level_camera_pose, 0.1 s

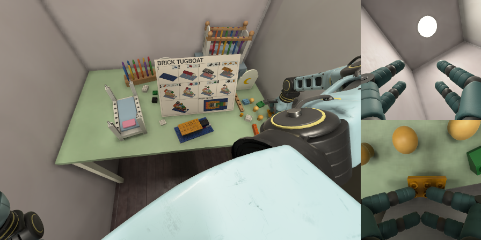R 521 626 434, 18 98 -2, 11 0 99, 12, tips 19 -14 109, 19 14 109, -19 8 105, -19 -8 105. L -315 169 9, 15 -95 27, 81 27 52, 46, tips 19 31 131, 19 -32 131, -19 -31 131, -19 31 131. Base. Head -34 57. Camera 659, 0 84 54, 100 0 0
R630656358518598498511500599012t500500500i500500500m500500500r500500500 L421542252515405527581527552046t500500500i500500500m500500500r500500500 B500500500 E500500

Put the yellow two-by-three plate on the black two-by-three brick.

R630656358518598498511500599000t500503498i500494497r500499501 Lt500501499
